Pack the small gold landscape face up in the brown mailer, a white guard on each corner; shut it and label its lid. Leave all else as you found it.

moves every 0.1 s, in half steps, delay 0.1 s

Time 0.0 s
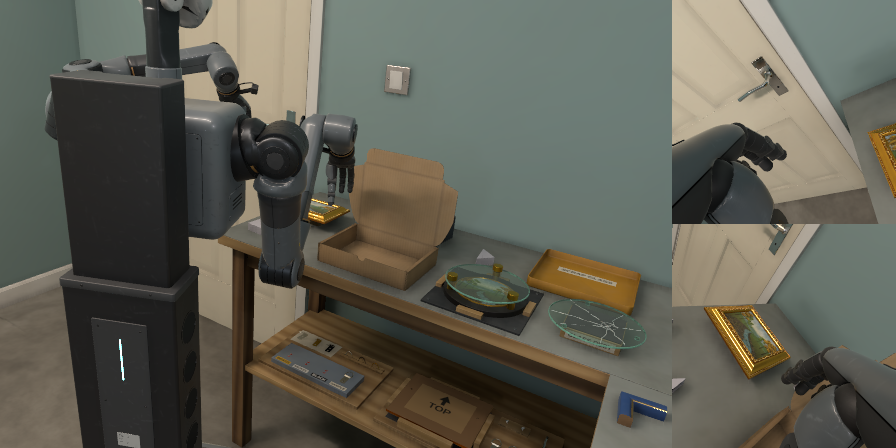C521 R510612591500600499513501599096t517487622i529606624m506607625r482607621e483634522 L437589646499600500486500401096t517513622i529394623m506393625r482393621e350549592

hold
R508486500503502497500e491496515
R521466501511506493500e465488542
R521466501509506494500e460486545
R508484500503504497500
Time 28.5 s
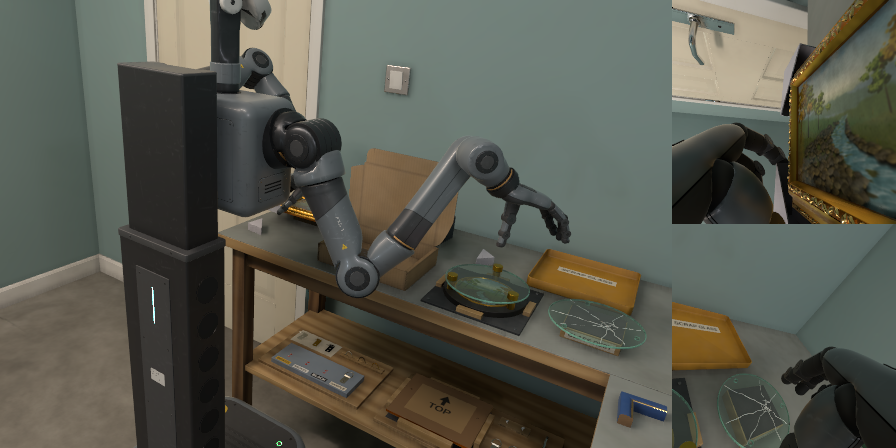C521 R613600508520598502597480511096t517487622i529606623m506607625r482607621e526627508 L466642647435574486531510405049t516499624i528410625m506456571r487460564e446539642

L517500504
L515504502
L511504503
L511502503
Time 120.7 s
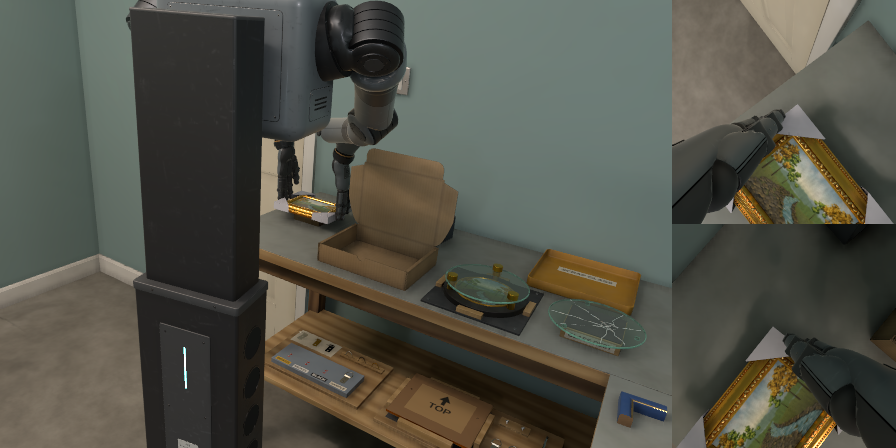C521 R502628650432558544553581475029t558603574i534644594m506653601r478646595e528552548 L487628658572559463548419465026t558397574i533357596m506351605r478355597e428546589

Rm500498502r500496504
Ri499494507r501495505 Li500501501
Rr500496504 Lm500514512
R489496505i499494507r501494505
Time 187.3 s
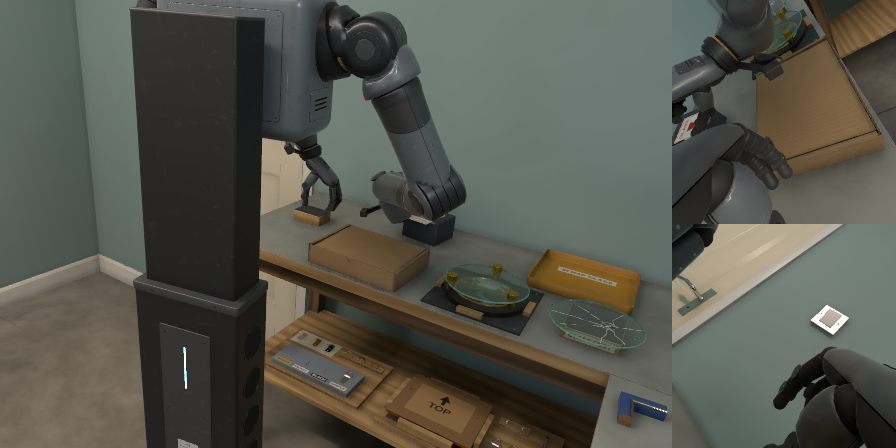C521 R553621624518560578495421561020t517521624i526572625m506544575r487541567e558573490 L497626606479598504405479523049t517486624i527420624m506420625r484420621e421512601

R551536466505562519500e463518501
R543540458500554515500e466514503
R533538459495544512500e473512501
R522532465494534510500e480508501
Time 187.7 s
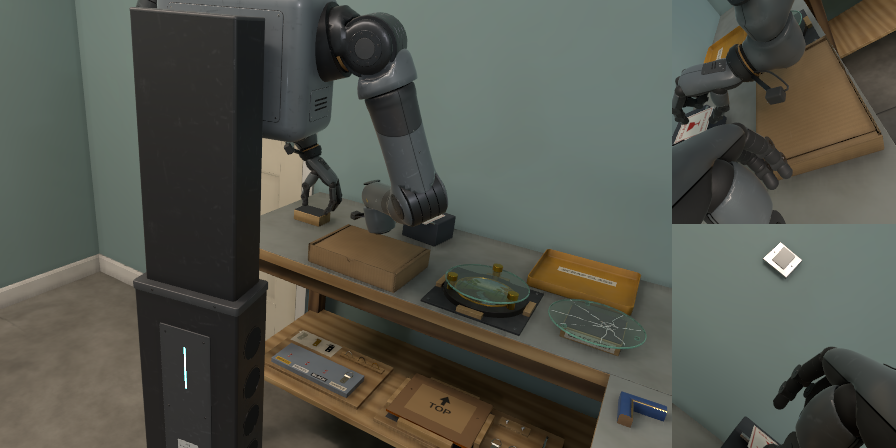C521 R564629615542562566532422553020t517521624i526572625m506544575r487541567e550577491 L497626606479598504405479523049t517486624i527420624m506420625r484420621e421512601

R512522474495524505500e486506502
R505510486497512503500
hold
hold
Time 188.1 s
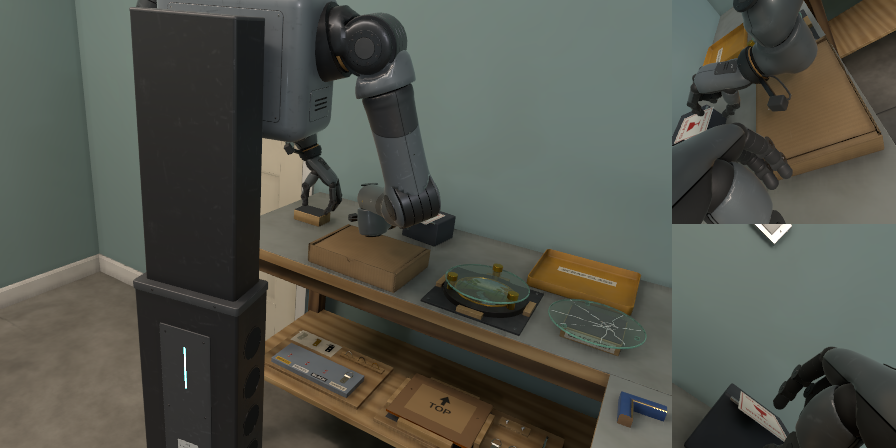C521 R567633610548566558542425550020t517521624i526572625m506544575r487541567e547578491 L497626605479598504405479523049t517486624i527420624m506420625r484420621e421512601

R509510512t500502500i500497500
R519518524500500498500t500505500i500495500
R522514529
R521506526i500497499m500500499
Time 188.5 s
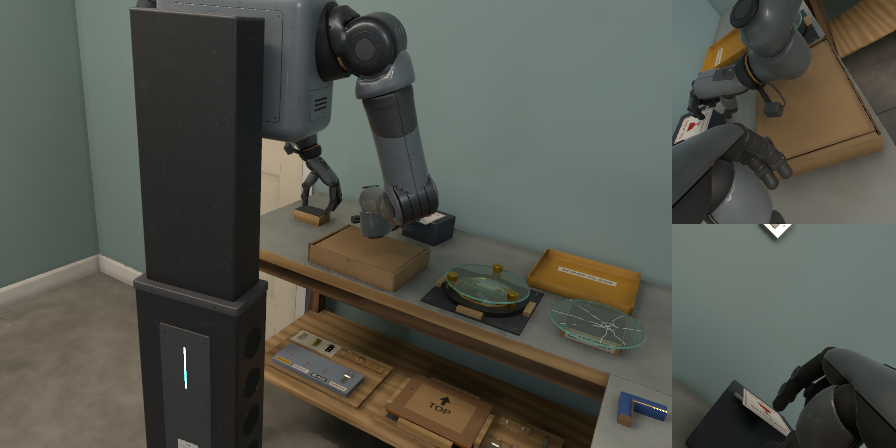C521 R569635614549566558542424550016t517524624i525568625m506544575r487541567e546578494 L497626605479598504405479523049t517486624i527420624m506420625r484420621e421512601

R520502522t500506499i499493499m500500497r500500498
R518498520t500501500i500499500m500500499r500499500
R509498512t500503499i500496499r500500499
R503500503t500498501i500503501m500500502r500500501
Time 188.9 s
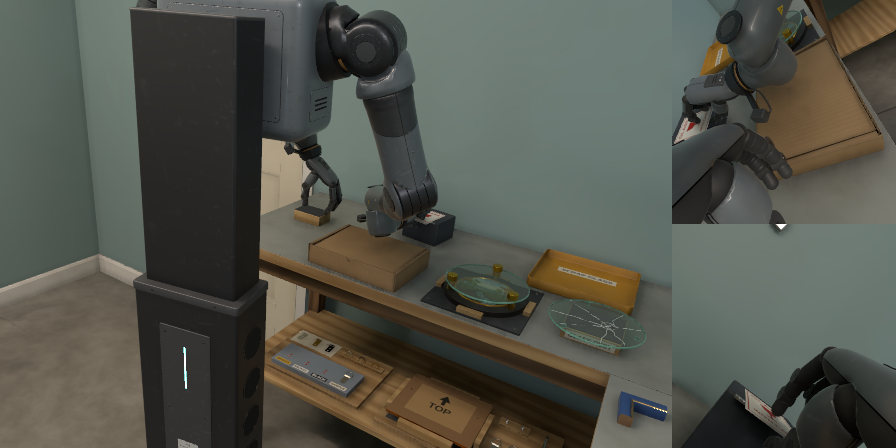C521 R573636619549565558542424550009t517528623i525564624m506544574r487540566e547577500 L497626605479598504405479523049t517486624i527420624m506420625r484420621e421512601

Rm500500501
Ri500503501
Rt500503500i500497500
Rt500507500i500494500
hold
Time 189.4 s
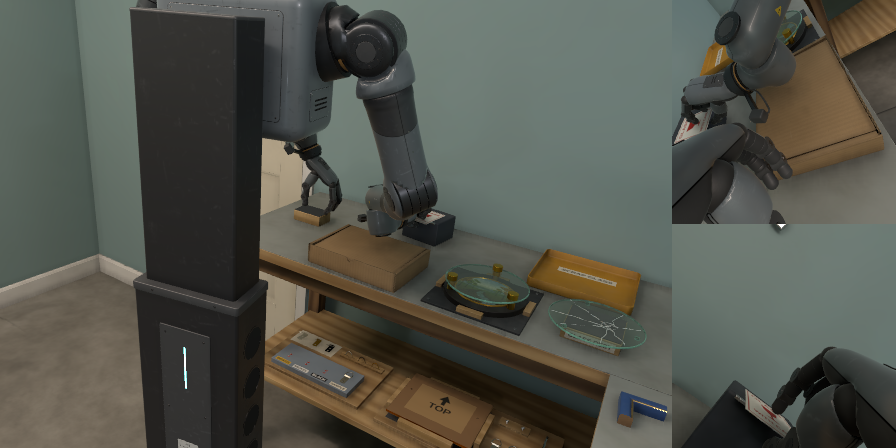C521 R573636619549566558542425551011t517527624i525565625m506544575r487540567e547577501 L497626606479598504405479523049t517486624i527420624m506420625r484420621e421512601

Rt500506500i500494500
Rt500506500i500494500
Rt500506500i500494500
Rt500506500i500495500
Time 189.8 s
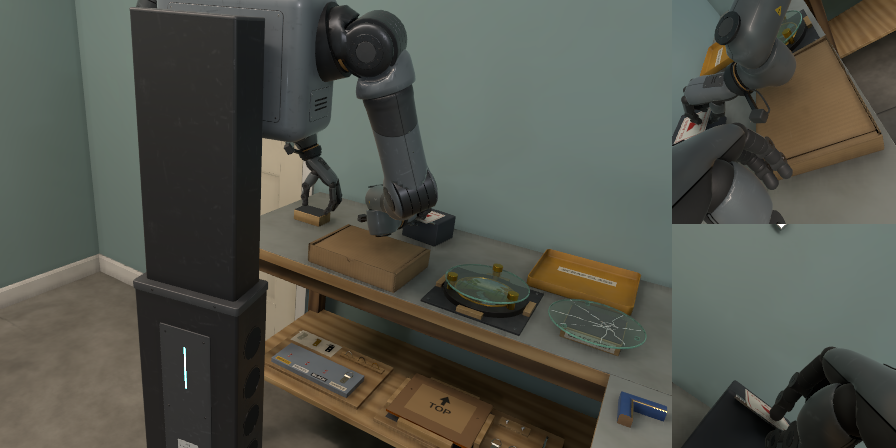C521 R573636619549566558542425551000t517535624i524558625m506544575r487540567e547577501 L497626606479598504405479523049t517486624i527420624m506420625r484420621e421512601

Rt500507499i500498499
Rt500505498i499493497
Rt501507497i499488495m500500498r500500498
Rt501508496i499484494m500500497r500500497
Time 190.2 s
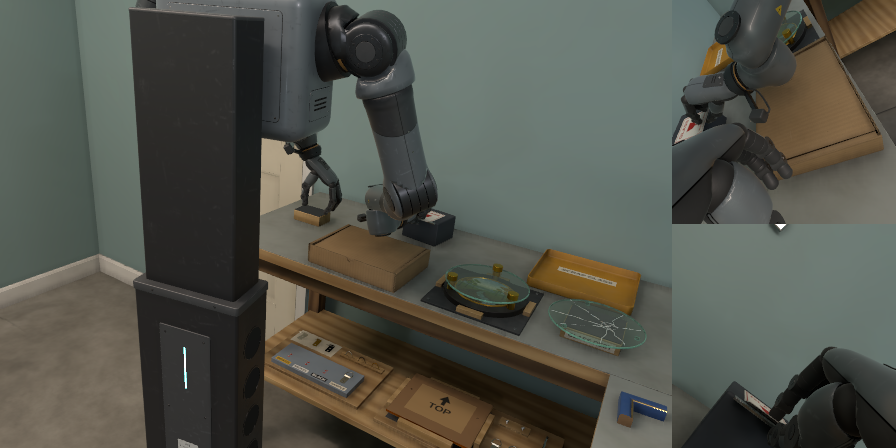C521 R573636619549565558542424550000t517539624i524558626m506544575r487540567e547577501 L497626605479598504405479523049t517486624i527420624m506420625r484420621e421512601

Rt501508497m500500497
Ri499487495m500500497r500500497
Rm500500497r500500497
Rm500500497
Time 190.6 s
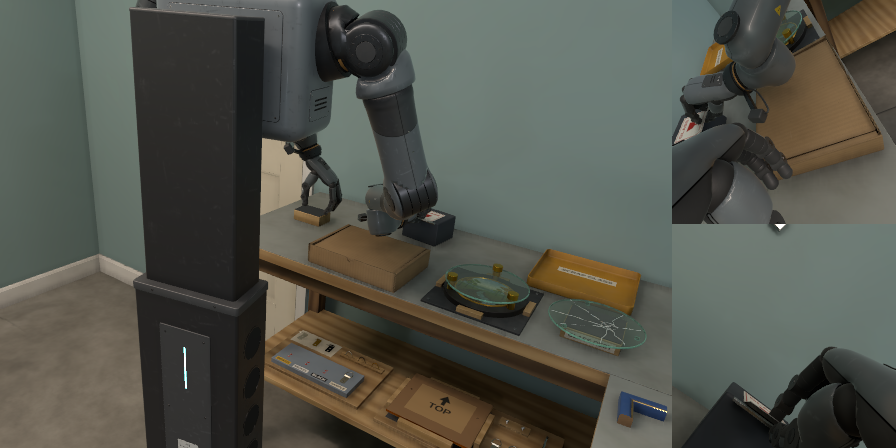C521 R574635619549565558542424550000t517540623i524555625m506544571r487540563e547577501 L497626605479598504405479523049t517486624i527420624m506420625r484420621e421512601

R500502498m500500497r500500497
R500486502m500500497
R503466505
R506446509500500500500m500500497r500501498
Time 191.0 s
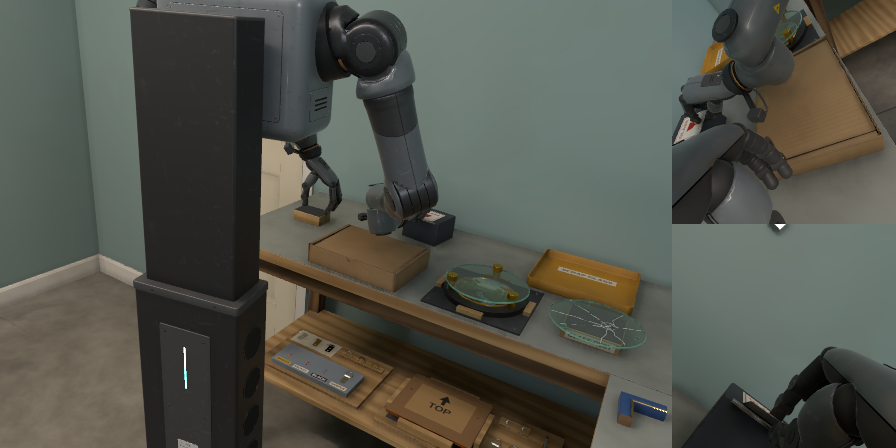C521 R574634619549565558542424550000t517541623i524554625m506544568r487541560e547577500 L497626606479598504405479523049t517486624i527420624m506420625r484420621e421513601

R511430510e525492483
R505422503504500501500t502503499i500495498m500501498r500501498
R494426491507502504500t502501500i500498499r500501499
R470456464512506507500m500500501r500501501
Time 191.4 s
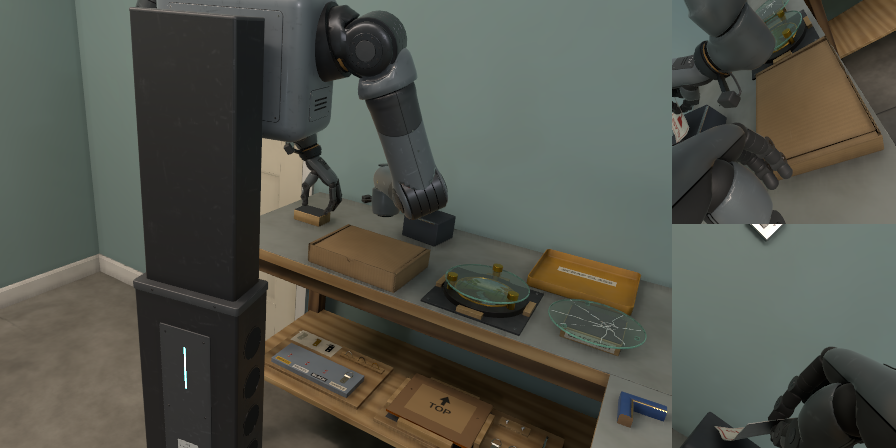C521 R575620621549565558542424549000t516542622i524551624m506544565r487542558e551576496 L497626605479598504405479523049t517486624i527420624m506420625r484420621e421512601

R449486439517510510500m500500502r500500502
R436502426519510512500t501503499i499496499r500500501
R435504424519510512500t501504499i499495499
R435508424519510512500t501505499i499494498m500500499r500500499e463508445
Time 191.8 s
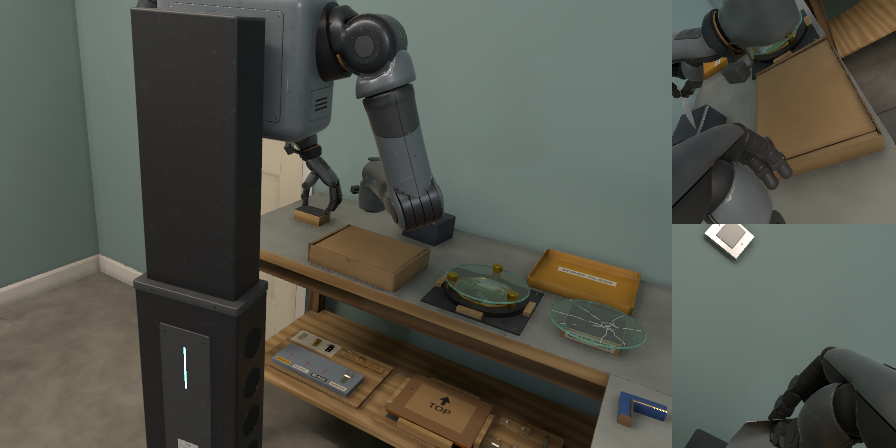C521 R566614610548562562551423538000t516541623i524552624m506544566r487542559e546578484 L497626605479598504405479523049t517486624i527420624m506420625r484420621e421512601

R436510426521510511500t502506498i500493497m500500498r500501498e464504449
R436510426521510511500t502508497i499492496e463502452
R436510426519510512500
R436510426519510512500m500500499
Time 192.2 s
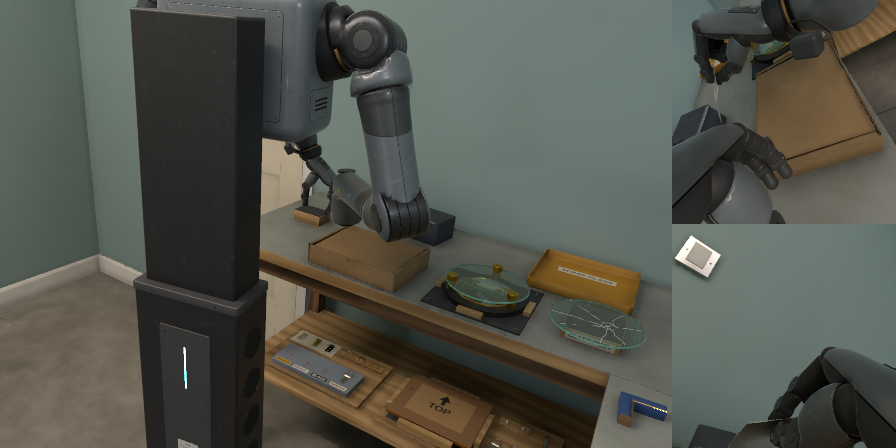C521 R552615593547556568560423523000t516541623i524551624m506545564r486543557e538579472 L498626605479598504405479523049t517486624i527420624m506420625r484420621e421513601

R438508427519510512500
R450506443515508509500
R465504459510506508500
R482504480
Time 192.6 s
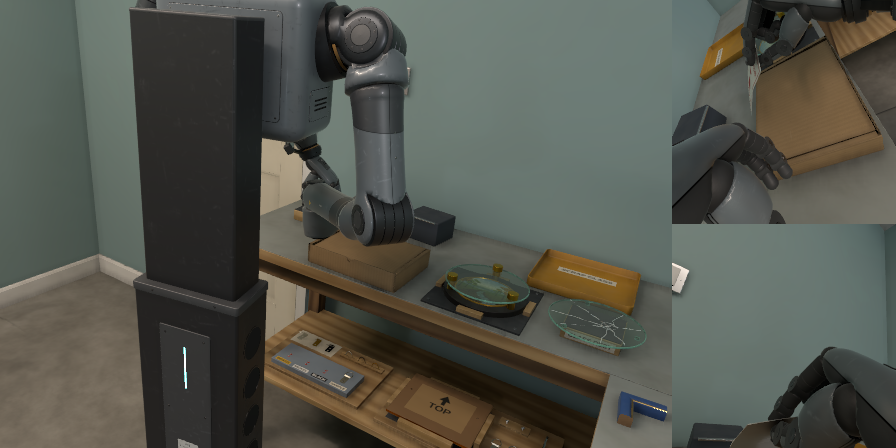C521 R539617578547551572567426508000t516542622i524551624m506545564r486543557e530579463 L497626605479598504405479523049t517486624i527420624m506420625r484420621e421513601

hold
R500502500502500500500
hold
hold
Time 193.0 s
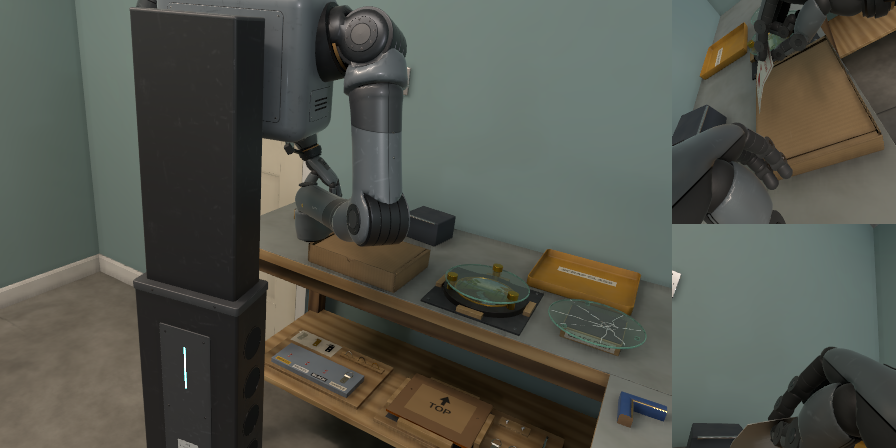C521 R536617576547550573569427505000t516542622i524551624m506545564r486543557e529578462 L497626606479598504405479523049t517486624i527420624m506420625r484420621e421513601

R500518500503504505500
R500538498505508511500e491506521
R497538495502506510500
R491532490500504506500
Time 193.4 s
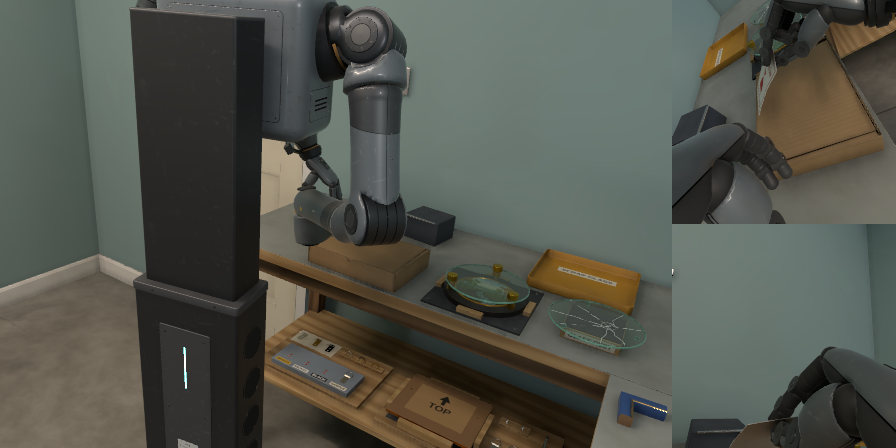C521 R536621575548550572571430501000t516542622i524551624m506545564r486543557e528579464 L497626605479598504405479523049t517486624i527420624m506420625r484420621e421512601

R490528484495502505500
R489524482493500506500 L503500497
R490524484491500506500 L520502489
R492522485491500506500 L540506477
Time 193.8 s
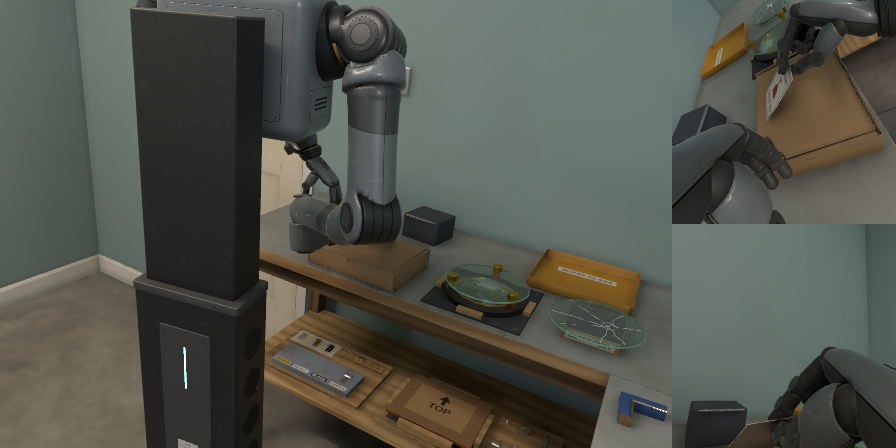C521 R534628572546554570575433502000t516542622i524551624m506545564r486543557e526579464 L498626605479598504405479523049t517486624i527420624m506420625r484420621e422513601

R493522487489500507500 L558510469
R493522489487500507500 L570512466e553522490
R494520491488500509500 L575510462e559524487
R496516491488500509500 L574510460501498498500e554526484
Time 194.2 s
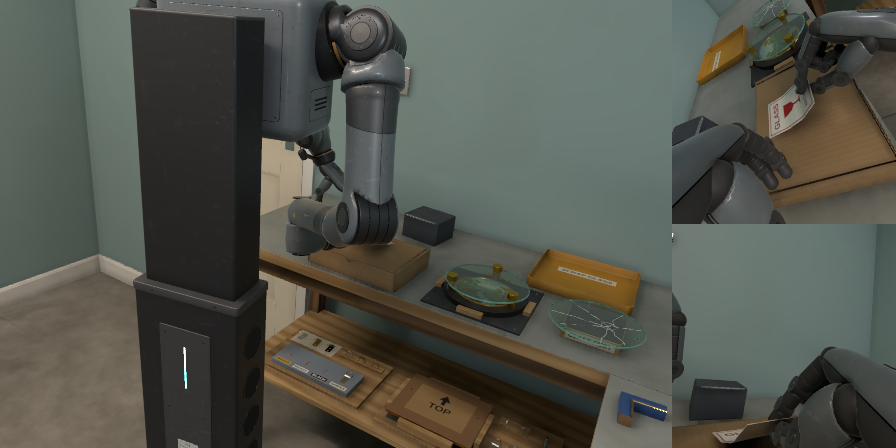C521 R532633569544562566578438507000t516542622i524551624m506545564r486543557e524579462 L509629599479598504405479523049t517486624i527420624m506420625r484420621e430517600

L573510461e557526481
L571512463
R500500500 L566516467
L554520470
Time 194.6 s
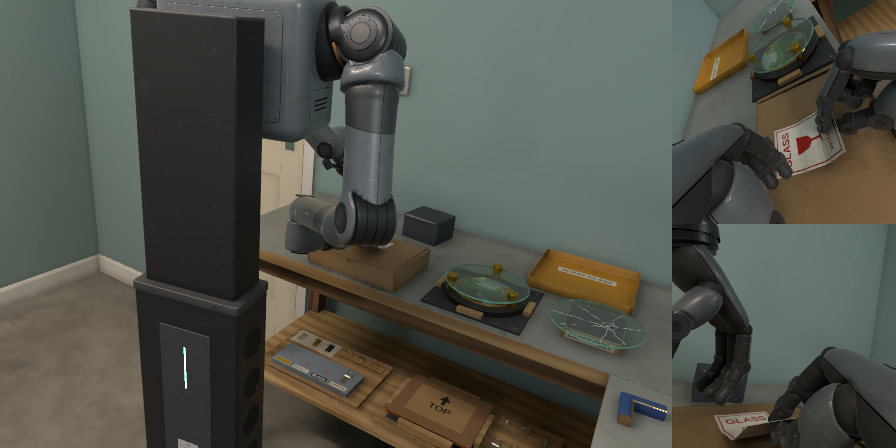C521 R531635568541567562580441510000t516542622i524551624m506545564r486543557e524578461 L525631591480598505405479522049t517486624i527420624m506420625r484420621e443522596

L530526480
L509528494
L500524500
L498516500
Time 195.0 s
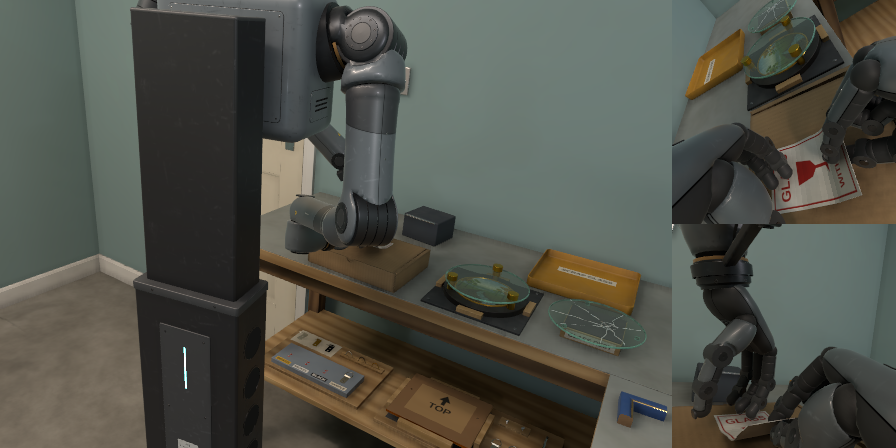C521 R531635568541567562580441510000t516541622i524551624m506545564r486543557e524578461 L533636586480598505405479522049t517486624i527420624m506420625r484420621e450529591

L496512501i500498501
hold
Li500497501m500498501
Li500496501m500497501
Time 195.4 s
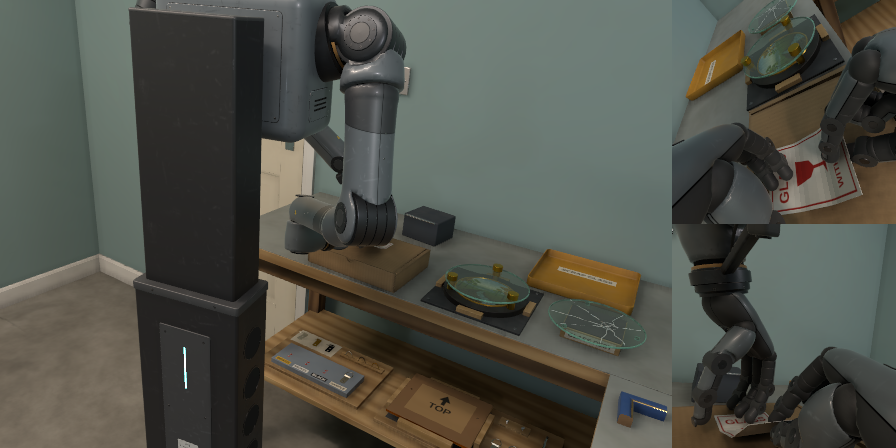C521 R531635568541567562580441510000t516541622i524551624m506545564r486543557e524578461 L534637586481598505404481522047t517486624i526423624m506422624r484420621e450530590

Rt503506498i500494498 Li500495501
Rt501502499i500498499 Lm500497501
Rt500499500i500501500 Li501494501m500497501
Rt500498500i500501500 Lm500496501
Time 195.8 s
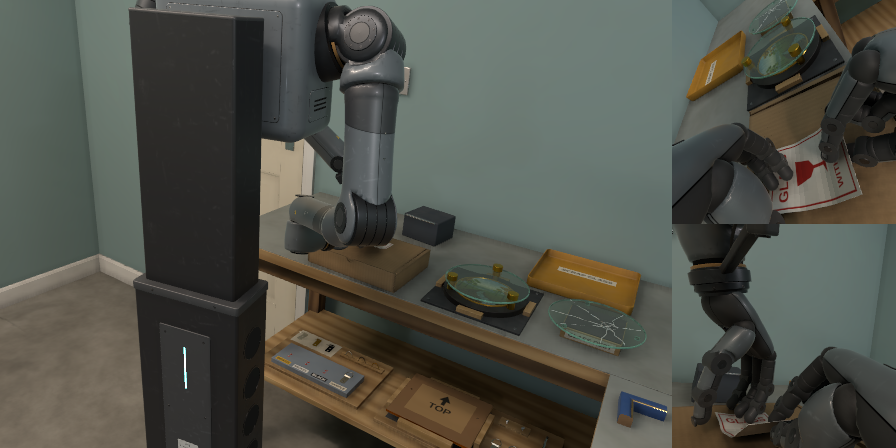C521 R531635568541567562580441510000t516541622i524551624m506545564r486543557e524578461 L533637586482598505404481522048t517486624i526423625m506421624r484420621e450530590

Rt500498500i500502500
Rt500497500i500502500 Li501493500
Rt501493500i501507500m500500502r500499501
Rt501488501i501510501m500499506r500499505 Li501492500
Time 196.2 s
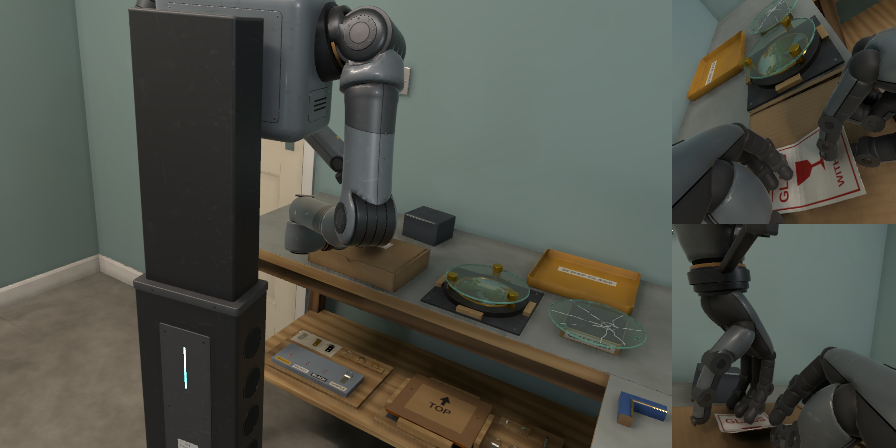C521 R531635568541567562580441510000t515540622i524553624m506545564r486543557e524578461 L533637586482598505404481522048t517486624i526422625m506421625r484420621e450530591

Rt502486502m500500506r500497507
Rt502488502m500500506r500498507 Lm500496501
Rt502491501i500502500m500500506r500499505 Li501491500
Rt502494500
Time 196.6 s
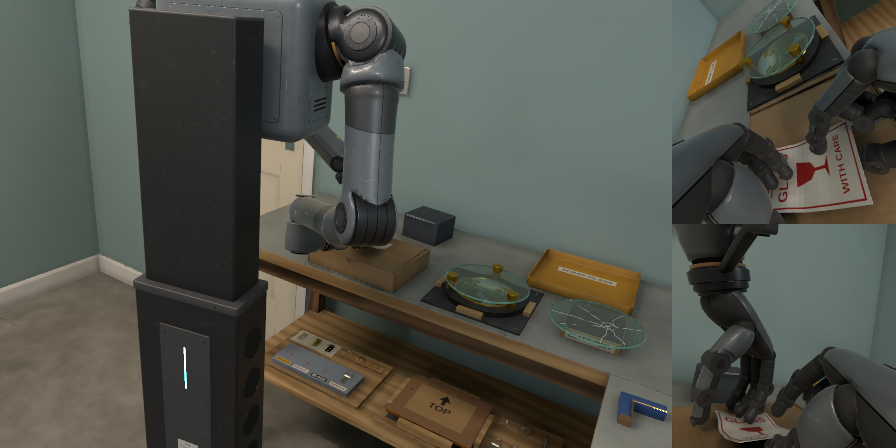C521 R531635568541567562580441510009t516528623i525563625m506544570r487540563e524578461 L533637586482598505404481522049t517486624i526422625m506420624r484420621e450530591

Rt501499500i500501500 Lm500496501
Rt500504500m500500501r500500501
R502502501t499506500
hold
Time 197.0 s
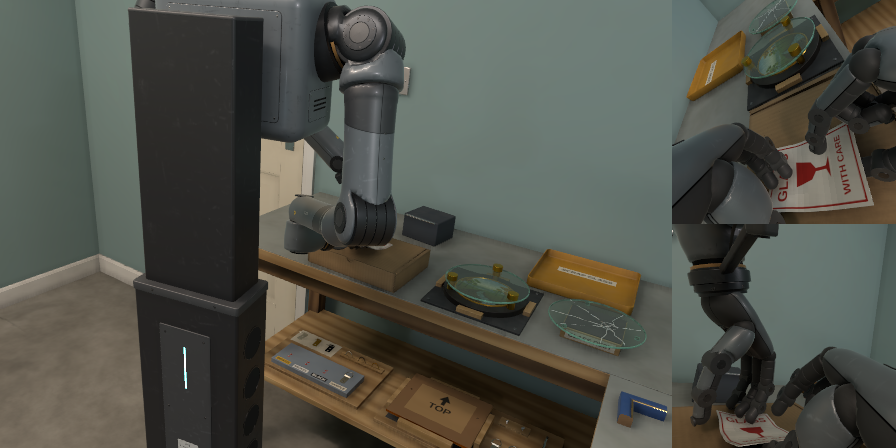C521 R531635568541567562580441510014t518524624i525564625m506544574r487540566e524578461 L533637587482598505404481522050t517486624i527420624m506420624r484420621e450530591

R502502500 Li501492501
R499500496 Lm500497501
R496500491
R492500484
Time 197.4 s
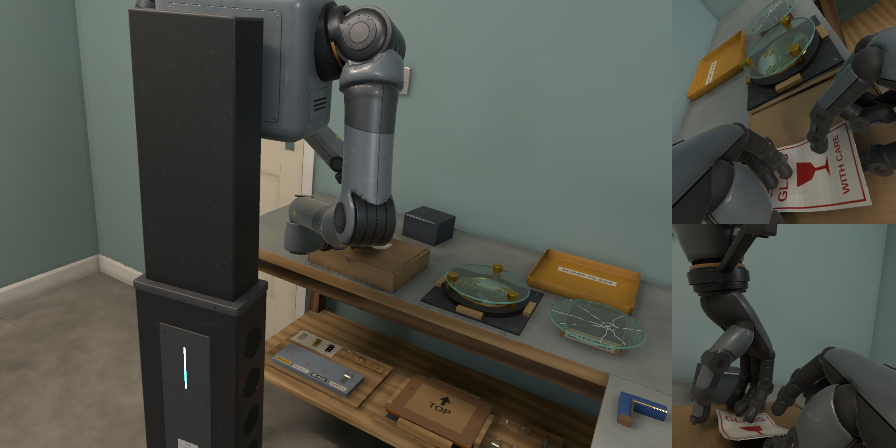C521 R531635567541567562580441510009t517528624i525564625m506544575r487540567e524578461 L533637587482598505404481522050t517486624i527420625m506419625r484420621e450530591

R486498477498500500500
R484496471495500503500
R483498467491500506500 Li501492500
R487500466482500511500e500484467
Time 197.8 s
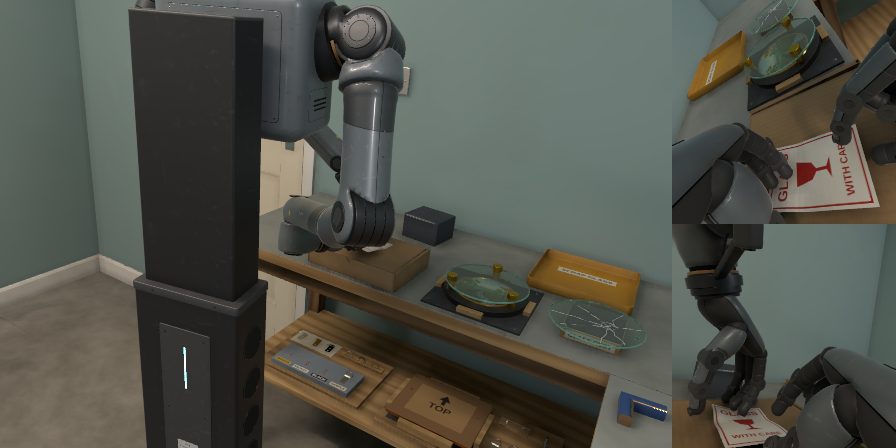C521 R528634562540568561581442511009t517528624i525564625m506544575r487540567e522577457 L533637587482598505404481522050t517486624i527420625m506419625r484420621e450530591

R492500467475500515500 Lm500498501
R494500469471500518500
R494502469470500520500
R494502469470500520500
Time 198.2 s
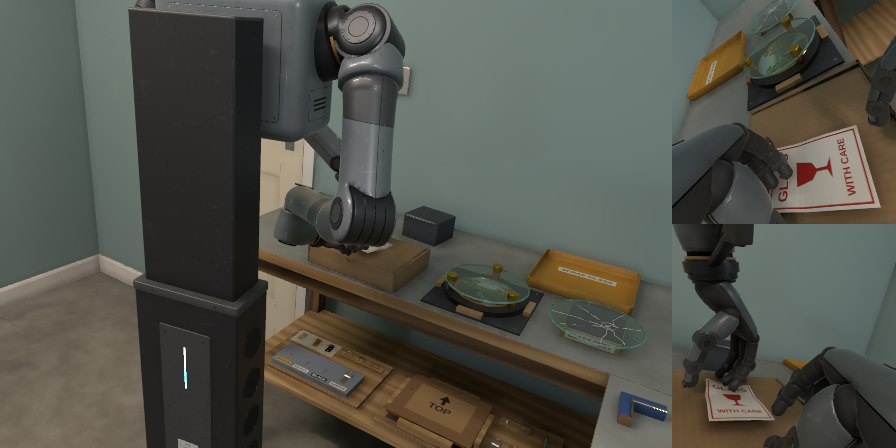C521 R525634554533581549586453520009t517529624i525564625m506544575r487540567e522573449 L533637587482598505404481522050t517486624i527420625m506420625r484420621e450530591

R494502469472500520500
R493508471473500517500
R496518476475500515500 L498512499
R499534488484500510500 L491510488
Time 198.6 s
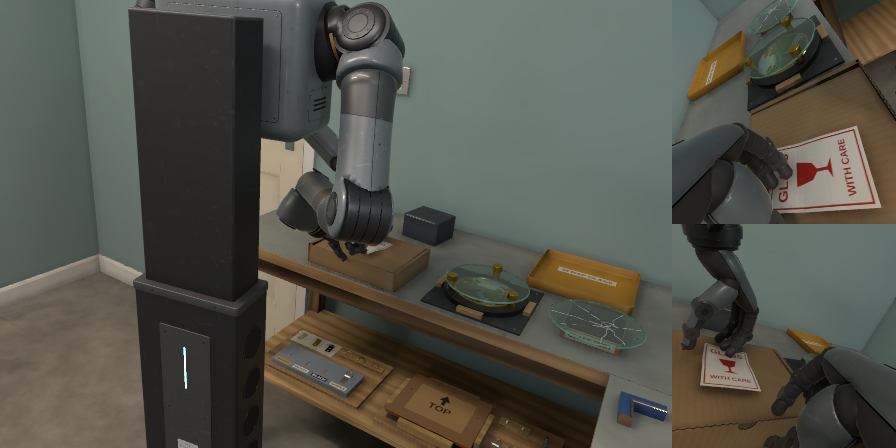C521 R522636546520593530592471528009t517529624i525564625m506544575r487540567e520570444 L533637587482598505404481522050t517486624i527420625m506420625r484420621e450530591

R504544501 L484510477
R509538510499500502500 L477510467m500499500e493498506
R510524514 L472510462i500497500e487502505
R506508509500500500500 L471512458i500499500m500501500
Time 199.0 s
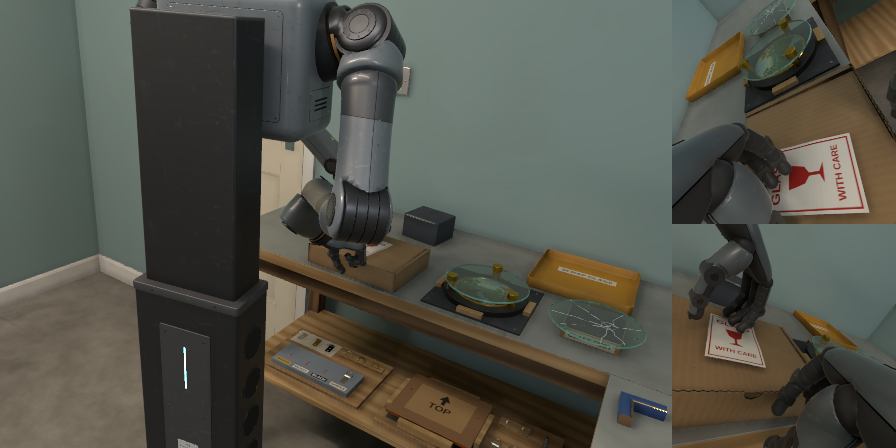C521 R522644545515596523593478530009t517529624i525564625m506544575r487540567e520571446 L531637583482598505404481521053t517486624i527415625m506418625r484420621e448529592

R501502504 L471514458i500501500m500502500
L471514460i500501500
Ri500503501 L474510463
L475510465i500501501
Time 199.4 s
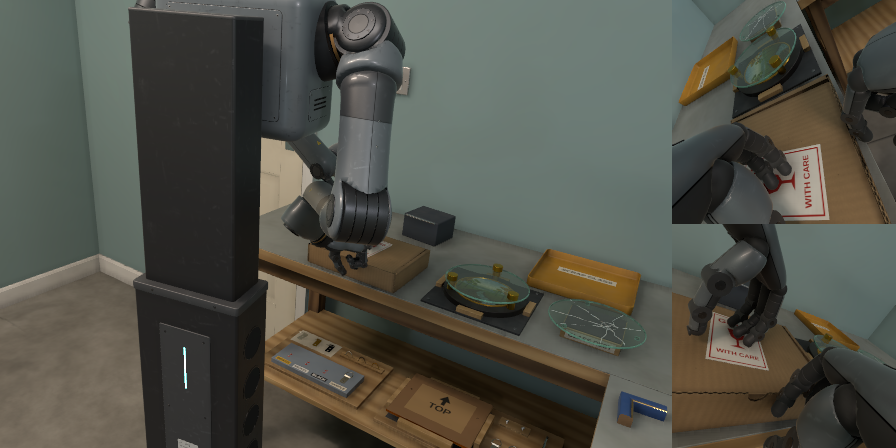C521 R523645546516596523593478529008t517529624i525562624m506544575r487540567e520571447 L526637575482598505404481521052t517486624i527416624m506420625r484420621e442532593

L476510471i500502501
L483510482m500500499
Ri500503501 Li500502500
Ri500503500 Li500502500
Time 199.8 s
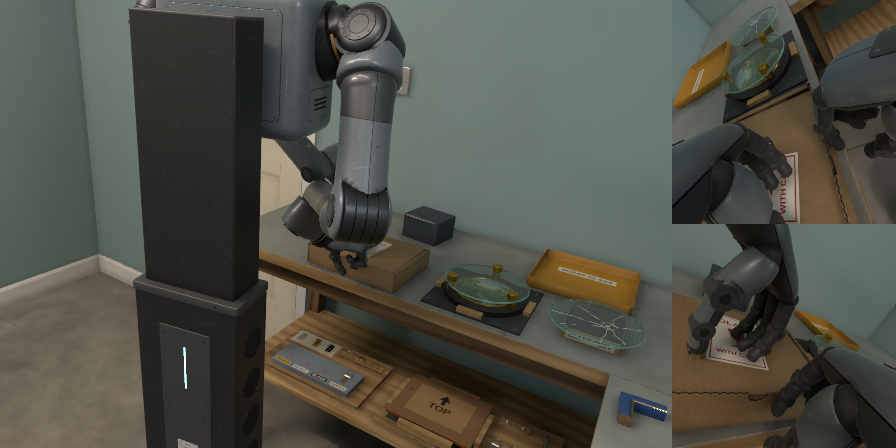C521 R523645546516596523593478529008t517529624i525563625m506544575r487540567e520571447 L523637570482598505404481522051t517486624i527418625m506420625r484420621e438534593

hold
R500502500t500498500i501505500 L494506500t500504500i500498500m500496501r500496500
R493498489t500493500i501513501 L494490500t500509500i501492500m500491501r499491500
R490492476t500487500i502520500 L492470502t500514500i502484500m500486501r499486500
